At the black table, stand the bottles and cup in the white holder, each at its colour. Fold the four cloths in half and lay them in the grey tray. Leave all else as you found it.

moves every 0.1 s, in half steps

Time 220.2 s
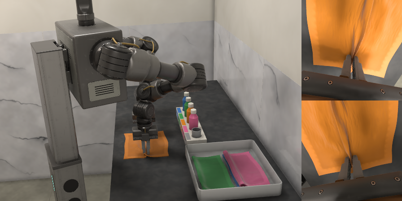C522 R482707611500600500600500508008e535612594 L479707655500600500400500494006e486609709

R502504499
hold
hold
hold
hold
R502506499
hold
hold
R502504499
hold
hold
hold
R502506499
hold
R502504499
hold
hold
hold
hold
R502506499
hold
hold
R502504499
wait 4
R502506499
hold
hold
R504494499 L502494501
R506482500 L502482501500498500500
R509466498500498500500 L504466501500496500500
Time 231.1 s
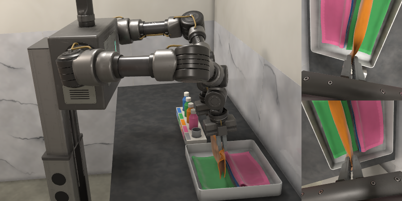C522 R558669545514599501599486507006e525569497 L555669588514599501401514493005e539569640

R542514492500500492500 L542514492500500494500
R531510493 L533510495500500494500
R523506494e502498507 L522506496
R511504497e502496507 L513504498
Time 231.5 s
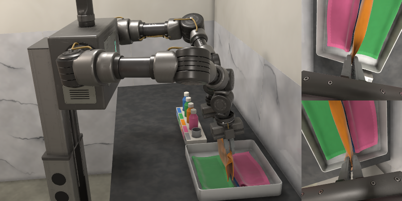C522 R564671543516599501598483507006e525571498 L561670587517599501402517493005e539572638

R504500499499500498500e500498500
Re500500500
hold
L498498499501500498500
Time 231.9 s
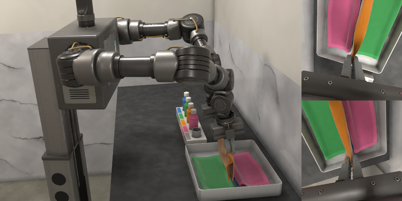C522 R565671543517598501598482507006e525570498 L562671587517599501402517493005e539572638

hold
hold
hold
hold
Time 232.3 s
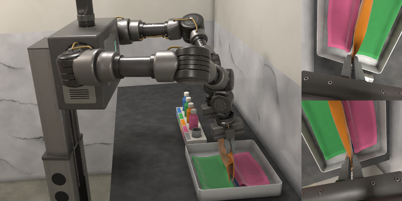C522 R565671543517598501598483507006e525570498 L561671587517598501402517493005e539572638

hold
hold
hold
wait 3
R500506500501500498500 L502506501499500496500
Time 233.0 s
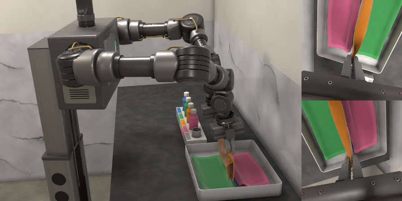C522 R565671543517598501598483507006e525570498 L561671587517599501402517493005e539572638

R502512501501500496500 L502512501500500494500
R502520501502500492500 L504520501501500490500
R504526501502500488500 L504526501502500488500e498512491
R498532499502500486500 L500532500500498485500e498518491
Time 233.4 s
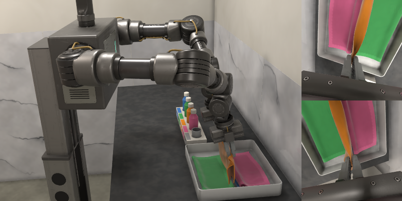C522 R565674544522597502597478507006e525573497 L562674587523597502403523493005e539574637

R494532500500500485500 L494534500501498484500e500520487
R485530500502500486500 L484530499500500485500
R477526499502500488500 L477526499502500486500
R471524498502500488500 L471524498502500488500
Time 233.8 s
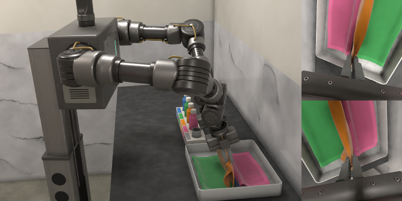C522 R564680543530595503595470507006e524578494 L560680587531595502405531493005e538578635

R470522497501500490500 L471522498502500488500
R471520498501500490500 L471520498502500488500
R471522498501500490500 L471522498502500488500
R471522498501500490500 L471522498501500490500
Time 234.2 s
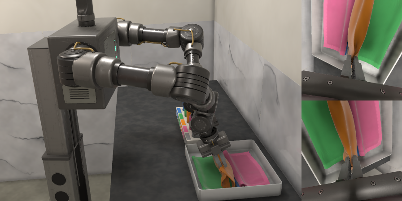C522 R557685543538592503592462507006e523583491 L554685587539592503408539493005e537582631

R471524498501500490500 L473524498501500490500e495532488
R473524498501500490500 L473524498501500490500e494542492
R473524500500500492500e492534491 L473524498501500490500e493542489
R473526500500500492500e488544484 L473526498501500490500e489534482
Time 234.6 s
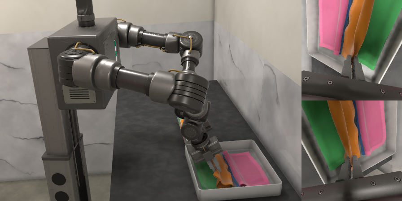C522 R552690543544590504590456506007e521588489 L549690586544589503411545493005e536590628

R473526498500500492500e486542483 L473526498501500490500
R472526496500500492500e485540487 L474526496501500490500
R473524498500500492500e490532493 L474526496500500492500
R477524499500500492500 L475524499500500492500
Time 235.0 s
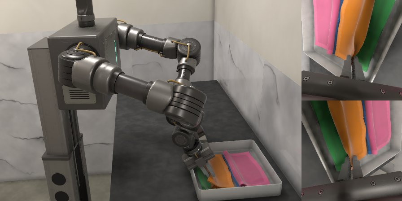C522 R546695542549587504587451506007e519596487 L543695585550587503414550493005e533596624

R480520498500500492500 L479520502502500492500
R482518499 L484516499502500494500
R486510498501500496500e485524487 L488510498501500496500
L494506500
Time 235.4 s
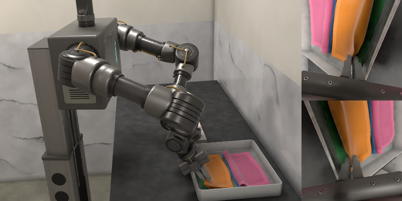C522 R543698542552585504585448506007e517601485 L540698585553585504415553494005e531600620

hold
R501500502
L500500500
hold
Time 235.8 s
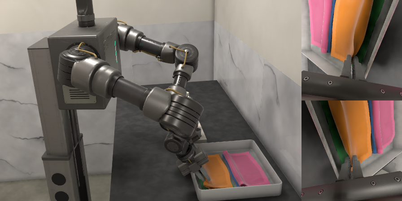C522 R543699542553585504585447506007e516602484 L539699586553585504415553494005e530600620

hold
hold
R496498499498500499506 L496498499498500499510
R494496498496500499514 L494496500498502499515
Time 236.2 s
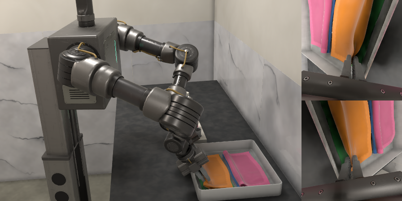C522 R542699542553585504585447506012e516602484 L539699585553585504415553493008e530600620

R492492500 L492492500
R490486499 L492486500
R487478500 L488478498
R486472498500500500506 L485472500500500500507
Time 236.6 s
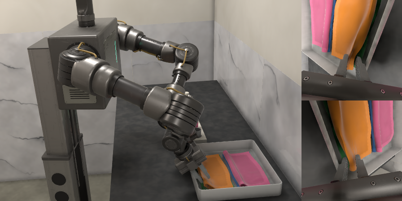C522 R540696542553585503585447507021e517601485 L537696585553585503415553494020e531599620

R484470499501500504500 L482470499501500504500
R482470499499500510505 L482470499500500508505e507468498
R482472499498502514500 L484470499500500513500e509456498
R484470499498500514505 L484470499500500515505e510448501
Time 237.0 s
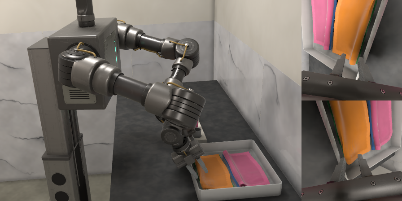C522 R537690541548588503587452507032e518596486 L534690585549587503413549494032e532593619

R485470500500500515500 L485470500499500516500e512452510
R487468500499500516506 L486468498499500516505
R492468500499500516500 L490466499500498515500
R494466500498500514504 L494466500500498515505
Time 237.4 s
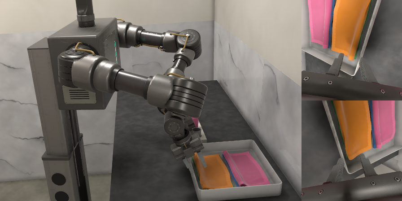C522 R535685541540592503591460507043e520589487 L531685585540591502409540494042e534585621

R496466499498500512500 L498466501498500514500
R498466501498500512505 L498466499498500512505e511460520
R500466500498500514500 L498464501498500512500e506454516
R499466502500500513503 L498466499500500513503
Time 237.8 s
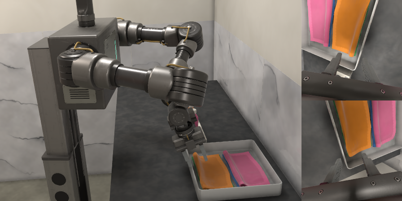C522 R534677541531595502595469507052e521581487 L531677585531595502405531493052e536577625

R498470499498500512500 L500470500498500512500
R498474499499500510500 L500474500499500510500
hold
R500494500
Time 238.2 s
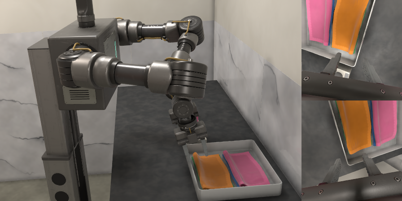C522 R534672541524597501597476507055e521576487 L531672585525597501403525493055e537573629

hold
hold
R487496500499502502507 L489494503499502502506
R474490503501502504520 L477488508501502504519
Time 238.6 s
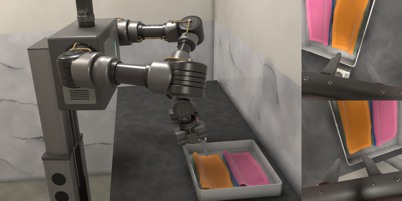C522 R533672541524597501597476507057e521576487 L530672585524597501403524493055e537573629

R457482504500502506500e502480509 L461480513500502506500e497466495
R444476504499504510519e504472516 L447476518499502510528e494454492
R432470505498504512500e507468519 L435470520500504513500
R425468505500504513515e505470518 L431468523500504515515
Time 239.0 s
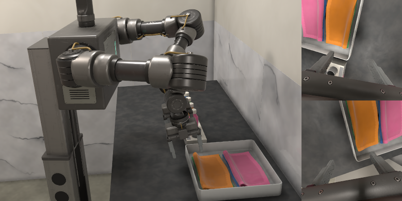C522 R523667542518598501598482505091e522572489 L520667588518598501402518495090e536565629

R428468504500504513500 L435468522500504513500
R434472503500504513506 L442474520500504513507
R449478504499504510500e505466525 L452480515499504510500
R462486501e506460529 L466484511
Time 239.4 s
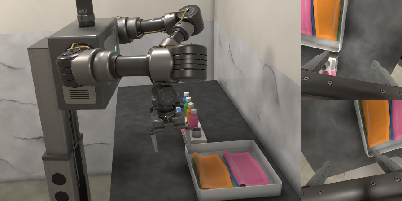C522 R510662543511599501599489502110e523565492 L509662592510599500401510498110e536562630

R480492503499502504500e504472516 L481492507501502504500
Re501488504
R500500500
hold
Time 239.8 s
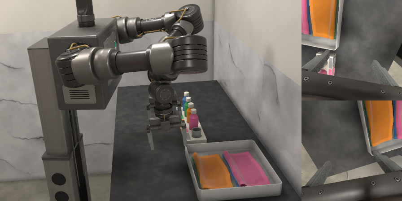C522 R507661543509600500600491501110e523562495 L506661593509600500400509499110e536561631

hold
hold
hold
hold
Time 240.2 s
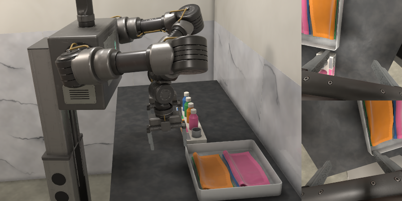C522 R507661543509600500600491501110e523562495 L506661593509600500400509499110e536561631

hold
hold
hold
hold
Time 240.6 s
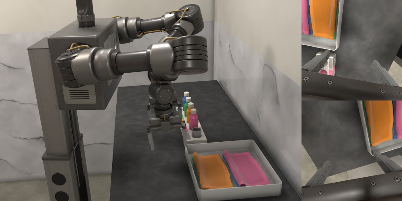C522 R507661543509600500600491501110e523562495 L506661593508600500400508499110e536561631

hold
hold
hold
hold
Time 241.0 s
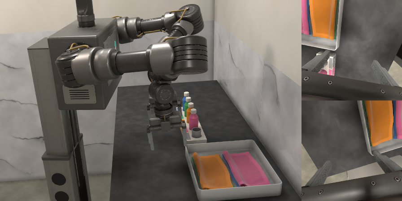C522 R507661543509600500600491501110e523562495 L506661593508600500400509499110e536561631

done
